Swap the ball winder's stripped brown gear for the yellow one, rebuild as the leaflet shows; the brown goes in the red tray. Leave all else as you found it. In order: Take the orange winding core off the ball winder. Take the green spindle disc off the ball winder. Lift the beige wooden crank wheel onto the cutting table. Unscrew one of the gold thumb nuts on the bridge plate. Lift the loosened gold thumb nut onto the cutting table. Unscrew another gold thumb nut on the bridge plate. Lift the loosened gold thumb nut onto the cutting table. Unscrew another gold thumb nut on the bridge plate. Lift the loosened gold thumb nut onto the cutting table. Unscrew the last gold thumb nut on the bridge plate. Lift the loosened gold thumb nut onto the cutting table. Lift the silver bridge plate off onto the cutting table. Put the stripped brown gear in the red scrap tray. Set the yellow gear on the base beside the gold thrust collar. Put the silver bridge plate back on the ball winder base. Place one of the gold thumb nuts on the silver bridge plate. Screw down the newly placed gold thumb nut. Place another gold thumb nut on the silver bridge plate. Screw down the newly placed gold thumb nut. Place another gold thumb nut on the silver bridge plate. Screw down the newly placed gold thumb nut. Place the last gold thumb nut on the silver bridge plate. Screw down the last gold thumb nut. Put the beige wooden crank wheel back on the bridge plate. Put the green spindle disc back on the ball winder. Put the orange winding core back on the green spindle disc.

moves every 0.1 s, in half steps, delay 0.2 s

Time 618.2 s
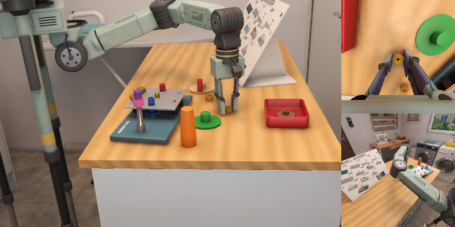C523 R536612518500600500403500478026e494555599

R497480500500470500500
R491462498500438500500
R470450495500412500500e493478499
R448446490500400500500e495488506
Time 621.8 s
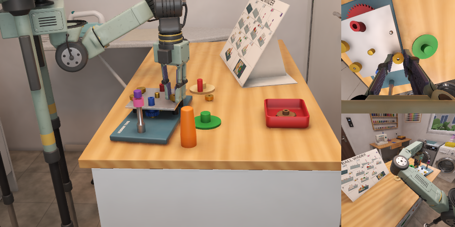C523 R498598511500600500587500451026e490546601

R500502500500598500500
R500502500500620500500
R500502500500622500500e518544494
R501502498500620500500
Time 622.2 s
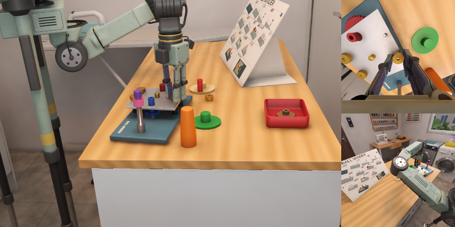C523 R498598511500600500566500425026e491549601

R501502498500620500500
R500502500500620500500e507520498
R500502500500624500500e502506501
R501502498500620500500
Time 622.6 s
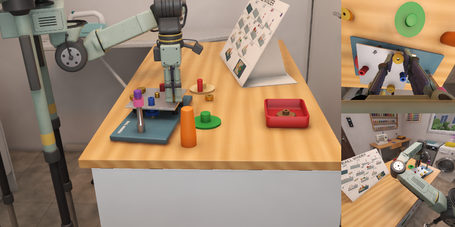C523 R498598511500600500484500401026e494557599

R501502498500618500500e499496502
R501502498500618500500
R501502498500618500500e500500500
R501502498500622500500e499498502
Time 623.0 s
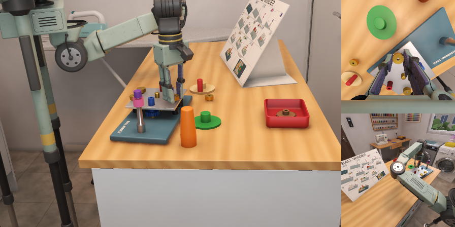C523 R498598511500600500412500452026e495558599

R501502498500620500500
R501502498500618500500e500498500
R501502498500620500500
R501502498500618500500e497492500
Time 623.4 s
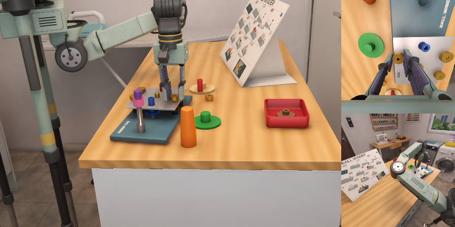C523 R498598511500600500407500538026e495559599

R501502498500618500500e497494500
R500502500500622500500
R500502500500620500500e500498500
R500502500500622500500
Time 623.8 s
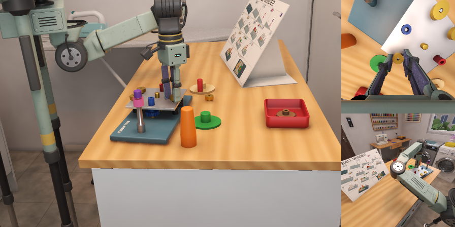C523 R498598511500600500471500596026e495558599

R500502500500618500500e497492500
R501502498500620500500e498496499
R500502500500612500510
R500502500500572500507
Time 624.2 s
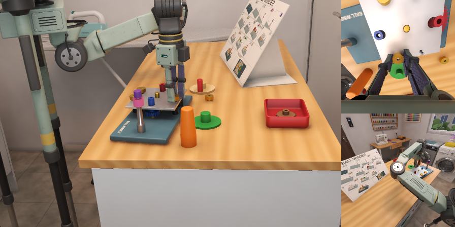C523 R498598511500600500555500583026e495558599

hold
hold
R500498500500492500500
R501500498500452500500
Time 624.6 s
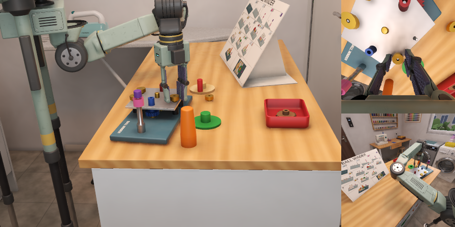C523 R498598511500600500590500543033e495560599

R501500498501406498500
R500500500501384498500
R499498502500378500500
R500500503500378500500
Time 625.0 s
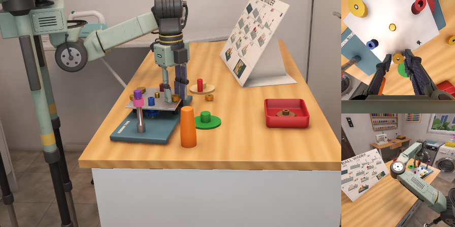C523 R498598511500600500570500571033e494557599

R500500500498378499500
R500500500498378499500e495486503
R500498500500380500500
R501500498500380500500e501504498
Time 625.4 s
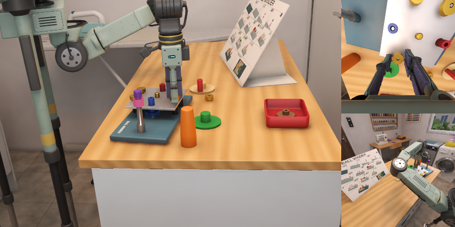C523 R498598511500600500488500599033e492550600

R500500500500378500500
R500500500498380499500e503508503
R500500500498380499500
R498502499500378500500e503508500
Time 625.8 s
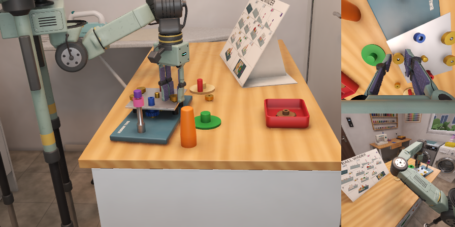C523 R498598511500600500415500553033e491549600

R500500500500378500500e500500500
R500500500500382500500e503508500
R500500500500380500500
R500500500500378500500e500500500
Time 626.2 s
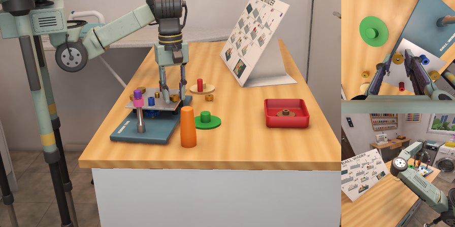C523 R498598511500600500406500467033e491549601

R500498500500380500500e500498500
R500500500500380500500e503506500
R500500500500378500500e499498502
R500500500500378500500e502504501
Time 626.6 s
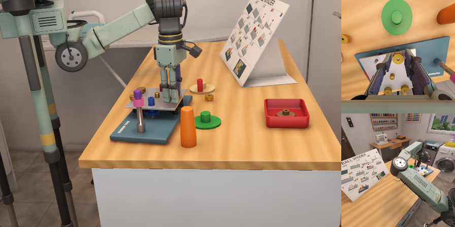C523 R498598511500600500466500406033e491549601

R500500500500380500500e500498500
R500500500500380500500e501504498
R500500500500388500486e500500500
R500500500500430500500
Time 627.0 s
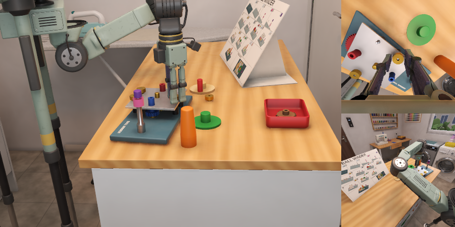C523 R498598511500600500552500415033e491549601

R500500500500474500500
hold
R501500498500500500500
R501500498500500500492
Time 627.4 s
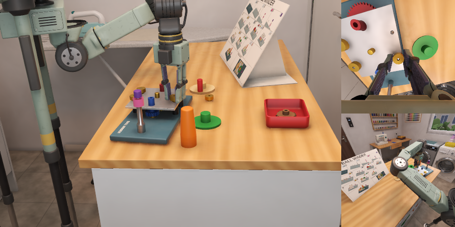C523 R498598511500600500589500454026e491549601

R501500498500510500500
R501500498500550500500
R501500498500594500500
R501500498500618500500e516540493
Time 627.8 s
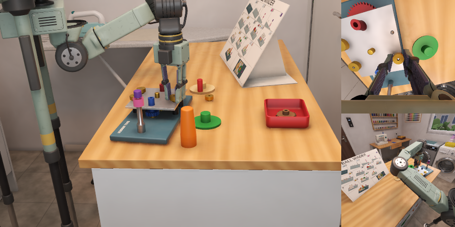C523 R498598511500600500588500452026e491549601

R501500498500624500500
R501500498500626500500
R501500498500624500500e505518497
R501500498500624500500e501506498
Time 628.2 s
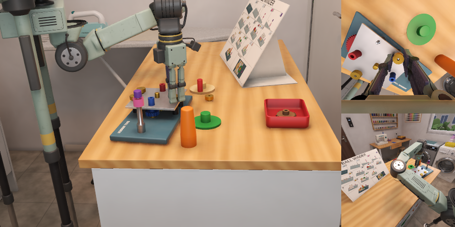C523 R498598511500600500530500405026e494556600

R501500498500624500500e501504498
R501500498500624500500e499496502
R500500500500622500500
R500500500500622500500e500498500
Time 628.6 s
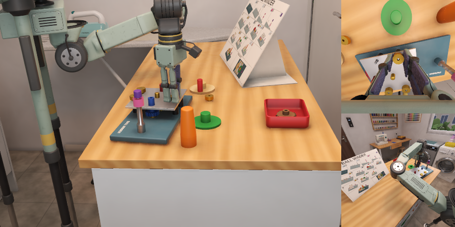C523 R498598511500600500444500417026e495558599

R500500500502620501500e500498497
R500500500500620500500e500498497
R500500500500622500500e498496499
R500500500500622500500
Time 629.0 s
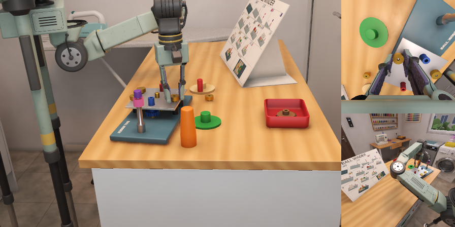C523 R498598511500600500400500492026e495558599

R500500500500620500500e500498500
R500500500502622501500
R500500500500620500500e501504498
R500500500500620500500e497494500
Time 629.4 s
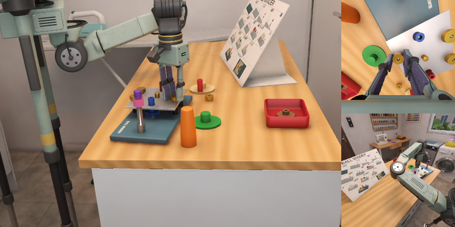C523 R498598511500600500432500573026e495558599

R500500500500622500500
R502500501500618500500e499494502
R502500501500620500500
R502500501500622500500e503508497
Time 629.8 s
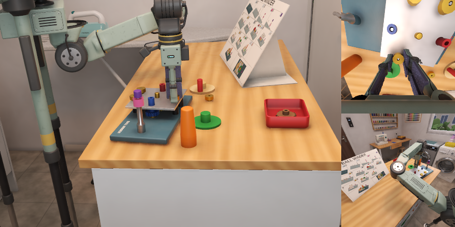C523 R498598511500600500514500599026e495559599

R503500500501610498500e498496499
R501500498500570500500e496486502
hold
hold
